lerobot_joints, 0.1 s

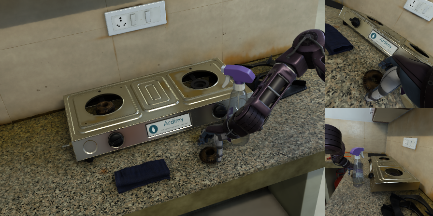R joints 109 54 -133 122 -145 64 -54, 505 -223 914, 19 16 -97, 84 -54 7, 78, tips 13 -6 104, 18 85 105, 3 85 105, -10 85 102, -23 83 88. Torso joints 650. Camera 200 596 1698, 40 -72 -57, -90 -42 -10
{"j1.pos": 108.9, "j2.pos": 54.5, "j3.pos": -133.3, "j4.pos": 122.5, "j5.pos": -144.8, "j6.pos": 64.1, "j7.pos": -53.6, "grip.pos": 97, "thumb_x.pos": 12.8, "thumb_y.pos": -5.8, "thumb_z.pos": 104.1, "index_x.pos": 17.6, "index_y.pos": 84.6, "index_z.pos": 105.1, "middle_x.pos": 3.4, "middle_y.pos": 85.3, "middle_z.pos": 105.2, "ring_x.pos": -10.4, "ring_y.pos": 85.5, "ring_z.pos": 102.2, "little_x.pos": -23.3, "little_y.pos": 83.1, "little_z.pos": 88.3, "t1.pos": 650.2}

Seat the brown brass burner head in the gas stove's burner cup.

{"j1.pos": 106.0, "j2.pos": 54.9, "j3.pos": -131.6, "j4.pos": 122.1, "j5.pos": -146.4, "j6.pos": 64.6, "j7.pos": -53.4, "grip.pos": 98, "thumb_x.pos": 12.7, "thumb_y.pos": -6.0, "thumb_z.pos": 104.1, "index_x.pos": 17.7, "index_y.pos": 85.3, "index_z.pos": 105.1, "middle_x.pos": 3.3, "middle_y.pos": 86.0, "middle_z.pos": 105.2, "ring_x.pos": -10.4, "ring_y.pos": 85.8, "ring_z.pos": 102.3, "little_x.pos": -23.5, "little_y.pos": 84.4, "little_z.pos": 87.2, "t1.pos": 646.8}
